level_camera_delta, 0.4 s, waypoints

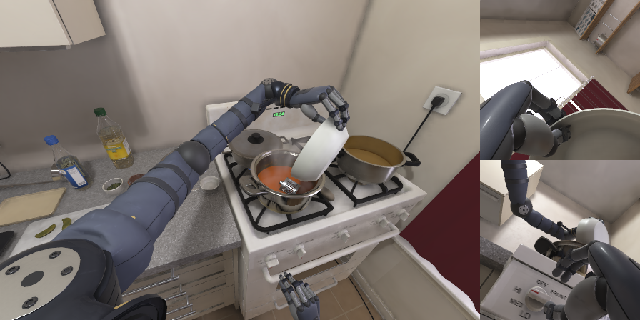R 136 652 220, -47 -1 88, 2 -100 0, 35, tips 15 22 125, 23 72 125, 6 72 125, -10 40 66, -21 39 60. L 237 212 406, 64 58 -50, -32 80 51, 0, tips 15 -42 124, 22 -53 125, 5 -54 125, -12 -46 121, -28 -51 109. Base. Head 32 38. Camera 1473, 0 61 79, 100 0 0

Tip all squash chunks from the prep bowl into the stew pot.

R499500500500500500499t500499500i500500500m500500500r500500500l500500500 L483499517483500483500t503465480i497524487m500511494r500503498l500500500 B500500500
